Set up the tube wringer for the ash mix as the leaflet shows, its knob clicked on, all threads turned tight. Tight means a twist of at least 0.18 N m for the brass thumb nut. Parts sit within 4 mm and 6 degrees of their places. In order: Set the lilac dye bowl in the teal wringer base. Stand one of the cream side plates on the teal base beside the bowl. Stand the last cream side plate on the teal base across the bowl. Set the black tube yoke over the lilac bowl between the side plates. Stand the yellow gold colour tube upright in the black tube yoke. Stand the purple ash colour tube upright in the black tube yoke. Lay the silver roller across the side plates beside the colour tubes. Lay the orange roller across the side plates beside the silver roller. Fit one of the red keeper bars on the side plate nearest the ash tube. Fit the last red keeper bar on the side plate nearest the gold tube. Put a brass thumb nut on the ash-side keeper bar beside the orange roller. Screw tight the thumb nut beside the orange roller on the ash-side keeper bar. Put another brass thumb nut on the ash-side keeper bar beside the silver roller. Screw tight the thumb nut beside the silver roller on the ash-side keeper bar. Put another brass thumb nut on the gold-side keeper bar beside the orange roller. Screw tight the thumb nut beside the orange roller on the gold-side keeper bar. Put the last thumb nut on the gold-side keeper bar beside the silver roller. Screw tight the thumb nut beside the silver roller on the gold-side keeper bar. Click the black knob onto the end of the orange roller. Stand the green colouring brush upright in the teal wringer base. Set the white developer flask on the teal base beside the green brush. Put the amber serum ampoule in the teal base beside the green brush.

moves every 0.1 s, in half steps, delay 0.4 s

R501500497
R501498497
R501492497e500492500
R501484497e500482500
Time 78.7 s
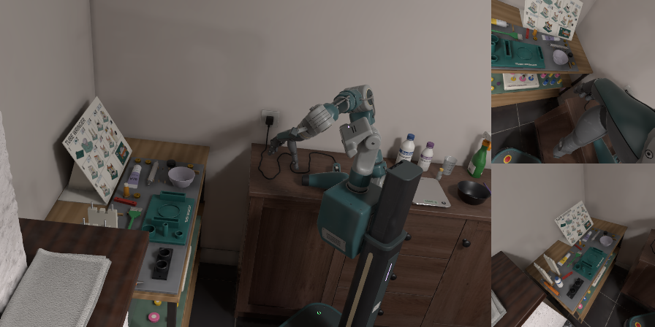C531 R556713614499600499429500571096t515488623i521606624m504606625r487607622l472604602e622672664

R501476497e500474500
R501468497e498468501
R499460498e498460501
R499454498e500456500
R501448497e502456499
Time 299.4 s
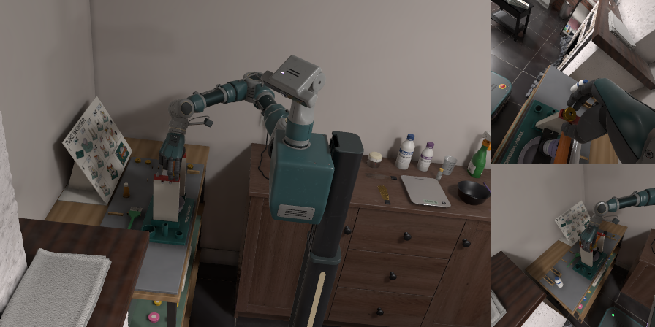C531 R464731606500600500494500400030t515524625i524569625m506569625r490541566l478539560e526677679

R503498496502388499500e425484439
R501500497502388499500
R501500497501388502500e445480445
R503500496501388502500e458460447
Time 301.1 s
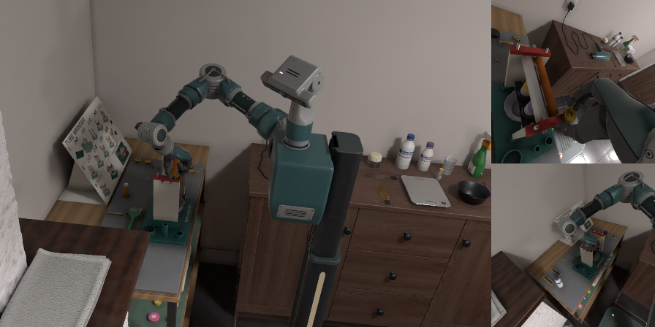C531 R464731605499600500573500568030t515524625i524569625m506569625r490541566l478539560e489663650

R502500499500520500500t500506498i499498499m500497498
R501500497500532500500t501511497i499496499m500494498r500500497l501500497e504500504
R501498497501548502500t502513497i500494499m499493498
R502498499501574502500r500500497
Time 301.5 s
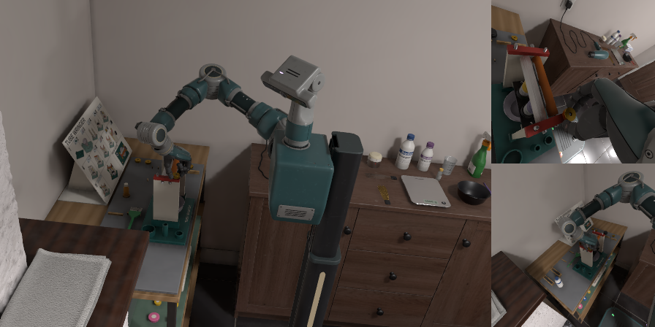C531 R464731605500600500576500565021t515529625i524566625m506565626r490541566l478539560e489663650

R502498499500596500500i499493498m500493497r500500497l501500498e527508536
R503500501500608500500t502510497i499495498m500495498l501500498
R503498501501610502500t502508498r500500497l500500498e546510551
R504498500501610502500i499496499m500496499r500500497l500500498
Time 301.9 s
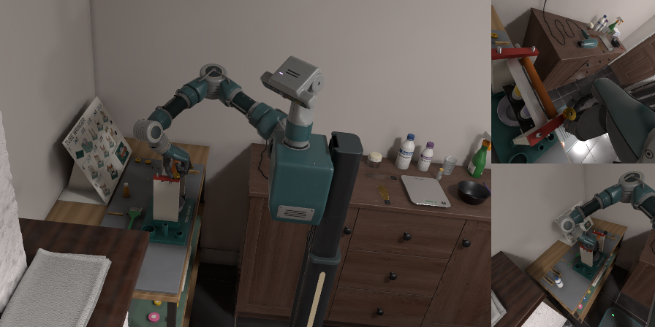C531 R464731605500600500588500547019t514531624i524566625m506565625r490541563l479539557e490663651

R504498500499608503500t502510497i499495499m500495499l500500498e568508560
R504498500498608501500t502512497r500501497l500501498
R504498500500608500500t502513496m500494498e583510557
R506500499501610502500i499494499l500501499
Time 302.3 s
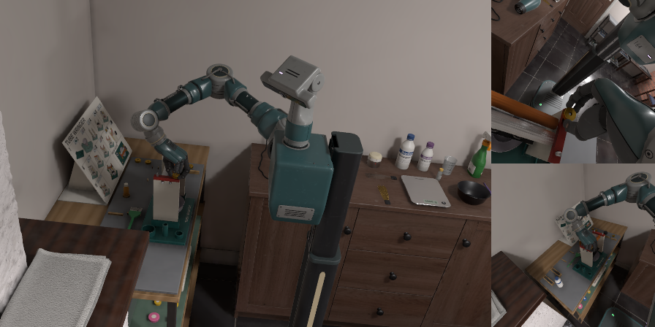C531 R464731605500600500597500475018t515531624i524565625m506564625r490541560l479539555e497665659

R505500497501608502500r499501499l500501499
R505500497501604502500t503512497
R505500497501602502500
R504500496501594502500
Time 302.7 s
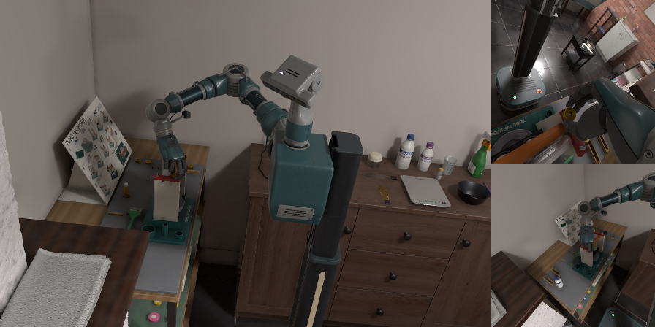C531 R464731606500600500550500414018t514531624i524565625m506564625r491541557l479540552e512667671

R504500496501584502500
R504500496501578502500
R504500496501578502500e527522509
R504500496503578501500t504512496r500501499l500501499
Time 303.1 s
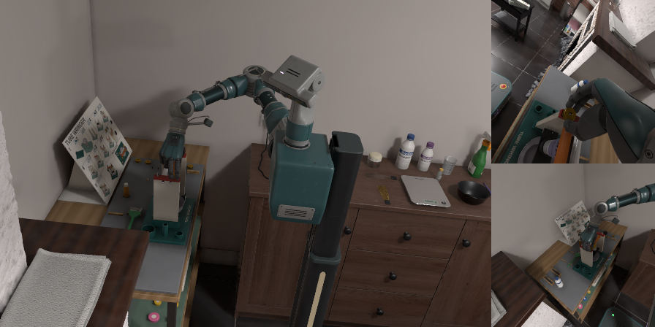C531 R464731606500600500476500403018t514531624i524564625m506564625r490542556l478541551e530671679

R504500496504578503500e489508496
R504500494504582503500
R502500495503586501500
R502500495503592501500
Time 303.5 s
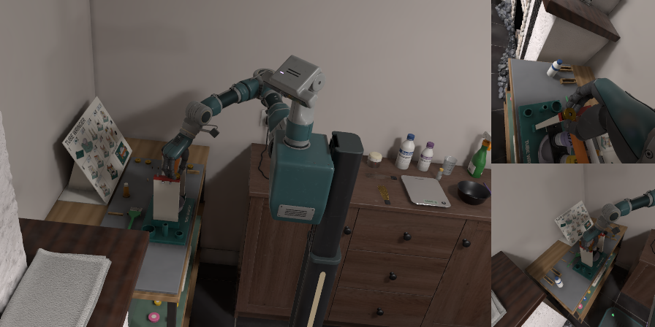C531 R465731606500600499426499433018t514531624i524564625m506564625r490542556l478541551e538674682

R502500495503600501500
R502498495503606501500
R502500495504608500500e380464426
R503500496504608500500
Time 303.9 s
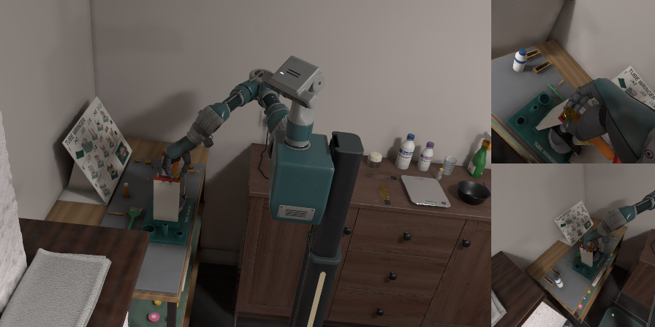C531 R465731605500600499403500477018t515531624i524565626m506564625r490543555l478542551e532673680

R502498495504608500500e408460416
R501498497504610500500e428442415
R499498498504610500500e446438420
R501498497503582501500
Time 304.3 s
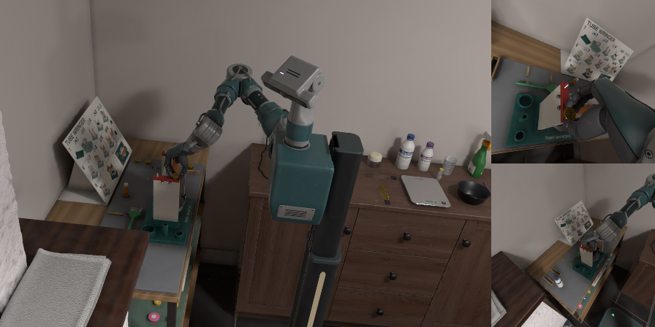C531 R465732605500600498417501556018t515531624i524565626m506563625r490543555l478542551e509667669

R501498497502540499500
Ri498494498m500495498
Rt503508498i498495498m500497499
Rt504510498m500496499
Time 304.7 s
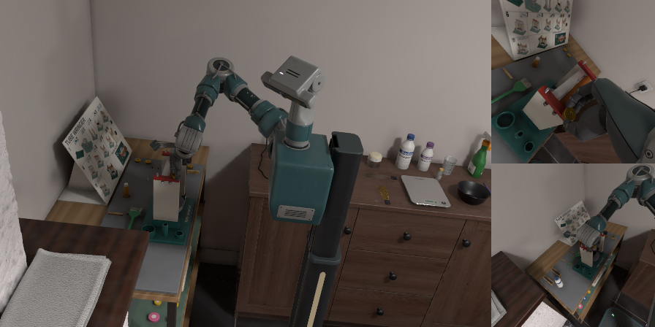C531 R465732605499600499482501598018t515531624i524565626m506564625r490543555l478542551e494657652

Rt503507499i499496499m500497499
R501498497500496500500t501502500i500499500m500499500
R501498497500488500500t500499500i500500501m500501500
R501498497500474500500i500501500e510492506
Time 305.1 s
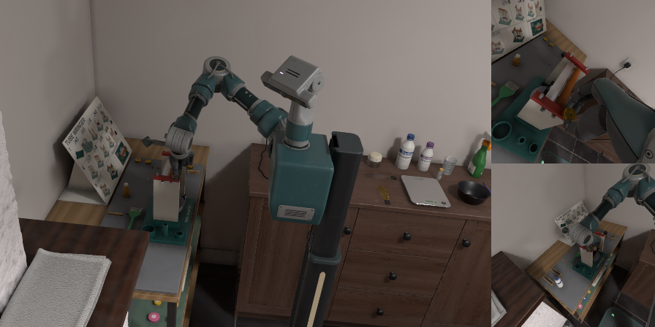C531 R465732605500600499499501600018t515531624i524565625m506564625r490543555l478542551e492656650

R501498497500456500500t500498500i500502500m500502500
R501498497500430500500t500498499i500503499m500502499
R504500500500410500500t500497499m500503499e549500552
R504500500500402500500i500502500m500503500
